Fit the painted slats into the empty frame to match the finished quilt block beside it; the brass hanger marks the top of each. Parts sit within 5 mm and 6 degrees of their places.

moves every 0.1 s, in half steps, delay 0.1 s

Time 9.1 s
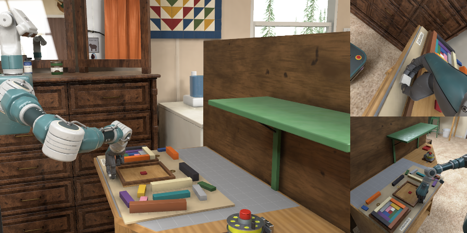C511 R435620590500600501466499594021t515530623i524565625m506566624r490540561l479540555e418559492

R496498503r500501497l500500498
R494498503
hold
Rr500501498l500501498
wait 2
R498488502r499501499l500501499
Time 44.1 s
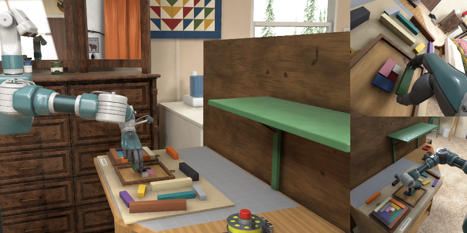C511 R458613595500600500532500405072t515504625i523591625m507591625r490543556l478542551e444545540

R498506500e500496498
R498512500502498498500e500494498
R498518502e501492506
R500518502e501494506
R502516502e501498508
R504510502
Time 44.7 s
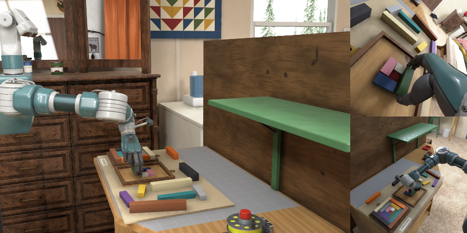C511 R458616595501600501533501405072t515504625i523591625m507591625r490543556l478542551e444544541

R502508502
R500506502
hold
hold
hold
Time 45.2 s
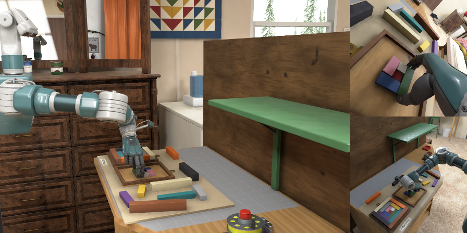C511 R459619595501600501533501405073t515503625i524591625m507591625r490543556l478542551e444544542

R498500502t500509500i500495500m500495500
Rt499500500i500499500m500499500
Rt500499500i500501500m500501500
Rt500499500i500502500m500502500
Rt500499500i500503500m500503500
R498494500t500498500i500503500m500503500
R498486500t500495500i500504500m500504500r500500503l500499503
R498474500t500496500r500499504e502474502
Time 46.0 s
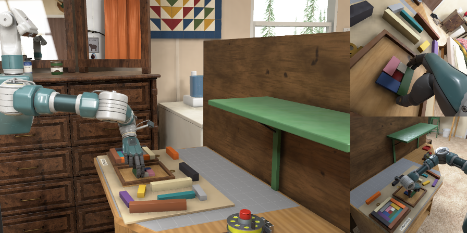C511 R459618595501600501533501405080t515500624i524595625m507594625r490543556l478542551e444544542

R499460494500502500500r500498507l501498506e502452498
R500452482500504500500t500498500i500502500m500503500l501499503
R505460456500510500500t500498500i500503500r500500504e495442471
R510476431500516500500i500502500r500500502l500500502e490448448
R515488411498520500500r500500502e484464430
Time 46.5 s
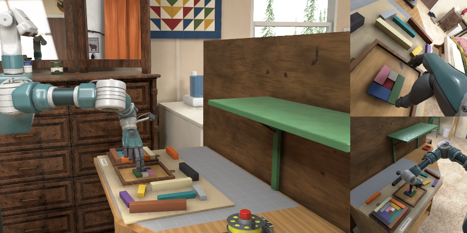C511 R460609589501600501528501404089t515495624i524599625m507599625r490541563l479540556e444534538

R514498399498522500500r500500502e480492419
R517498395498524500500r500500502l500500501
R517502395500524500500
R516506401500522500500
R513508411498520500500l501499501
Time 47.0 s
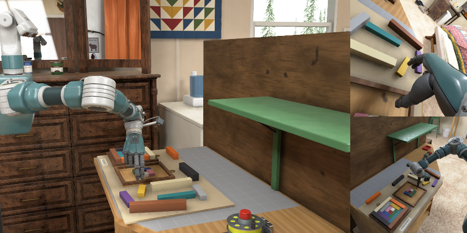C511 R465609560501600501507501400090t515494624i524599625m507599625r490541566l478540558e437530514

R508508434498516500500e479504457
R505504458498510500500e487496476
R502500482e495498491
hold
hold
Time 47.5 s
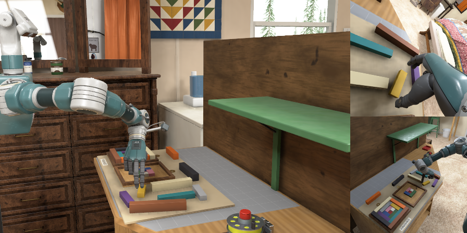C511 R467610550501600500499500400090t515494624i524599625m507599625r490541566l479539559e434530508

hold
R500510500
R500520500
R500528500500502500500
R500530502
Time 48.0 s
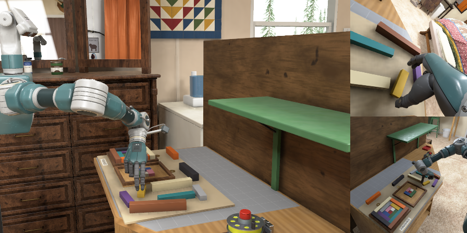C511 R467614550501600500499500400090t515494624i524599625m507599625r490541566l479539559e434532509

R498528502
R498522502t500503500i500497500m500497500
R498514500t500505500i500494500m500495500
R498506500
Rt500504500i500495500m500495500
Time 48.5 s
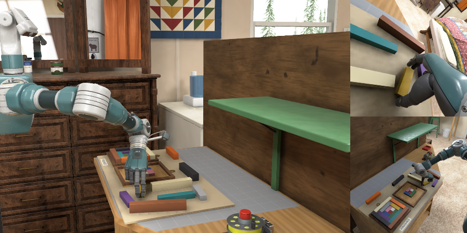C511 R468619550501600500498500400081t515499624i524594625m507595625r490541566l479539559e435535510

R498500502t500505500i500496500m500495500
R498500502t500503500i500498500m500499500
Rt500509501i500495501m500496500r500500498l500500499
Rt501515501i500492501m500493500r500500497l500500497
Rt501518500i499490500m500491499
R498498502r500500497
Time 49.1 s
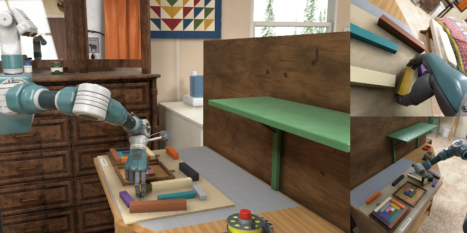C511 R468619550501600500498500400073t515503625i524591626m507591625r490541565l479539558e435535510

R498488502r500500497l501501498
R498474502l501501498
R498458502500498500500t500516500m499494500r500500497l501501498
R498448504500494500500t500514500i500493501r500500497l500500498e493472491
R499454512500482500500t500513500m500495500l500500498
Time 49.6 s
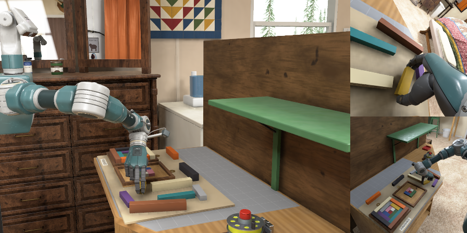C511 R468615550501600500499500400073t515503625i523590625m507590625r490541561l479540555e434533509

R499468522500468500500t501512500i500494500r500501497l500500498
R500484530500454500500t501513500i500492500l500501498
R500494536500446500500t501515500m500493499
R499500538500440500500r499501499
R499500538500440498500t500513500i499493500m500494499r499501499l500501499e498490498
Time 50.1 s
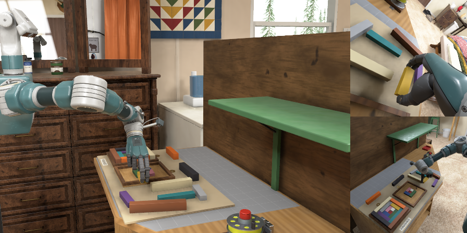C511 R468608556500600501529500404073t515503625i524590625m507591625r491541557l479541552e434529509

R499498538500440498500t500512500i499494500m500495500e497488496
R499498538500440500500t500511500m500496500r500501499e495490491
R499500538500440500500t501510500i500495500e493494489
R499500538502440500500t501509501e492494487
R499498538502440498500t501508501i500496501m499497500e490496487
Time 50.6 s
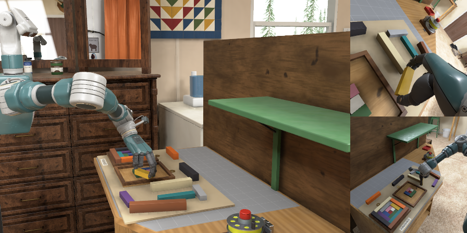C511 R468608566500600501577500436073t515503624i524590625m507591625r490543556l478542551e433526508

R501498538502440498500t500507501e487508476
R499500538500440498500t500509500e485518470
R499500538500440500500t500513500i499493500m500494500l500500501e487516476
R501500538500440500500t501517500i499491500m500493500e487504476
R501502538502440498500t501517500m500492500e488504484
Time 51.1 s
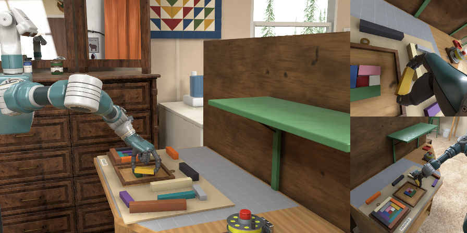C511 R469608576500600501599500485073t515503625i524590626m506591625r490543556l478542551e430528503

R500508536502442498500i500490500e490502485
R498512532502448498500i500491500
R499510524500462500500t501516500m500493499l500500499
R498506516500476500500t501515500i499492500m500494499e497510494
R499502508t500514500i499493500e497512494
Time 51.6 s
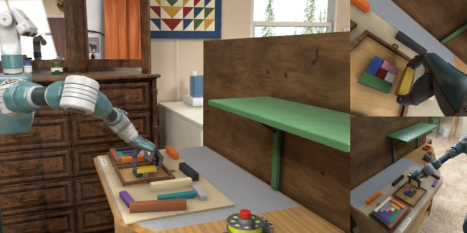C511 R470610583500600501596499528073t515503625i524590625m506590625r490543556l478542551e429529501

Rt500513500
Rm500495500
R498498502t501512500i500494500
Rt501511500m500496500
R496504500
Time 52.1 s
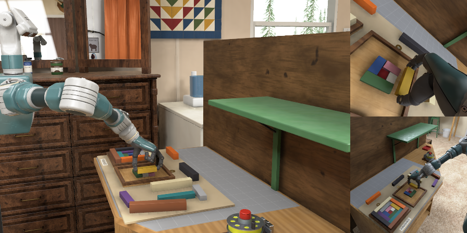C511 R470611584500600502595499530073t515503624i523590625m506591625r490543556l478542551e429530500

R496512498498500500500t500509501i500495501m500496500
R496520500t500508501m500497500
R498526504t500507501i499496501r500500501l501500501
R497522508t500510500i499495500m500496500
R495516509t501516500i499492500m500493500
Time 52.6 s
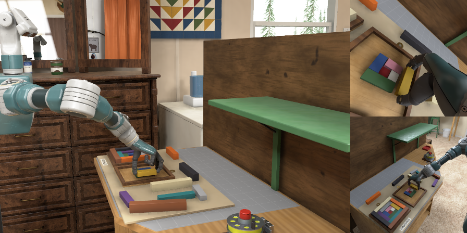C511 R470615584500600501595499530074t515502625i524590626m506591625r490543556l478542551e430532502

R495508507t501519500i500490500m500492500
R496506503m500492499r500500499
Rt501517500
Rt501516500i499491500
R498500502
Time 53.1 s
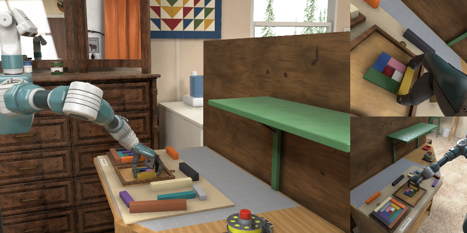C511 R469617585500600501595499530072t515503625i524590626m507590625r490543556l478542551e431533503

Rt501515500i499492500m500494500l500500499
Rt501511500i500494500m500495500
Rt500504500i500498500m500498500l501500500
R498500502t500499500i500501500m500501500l500500501
Rt500499500
R498498500t500499500i500502500m500502500
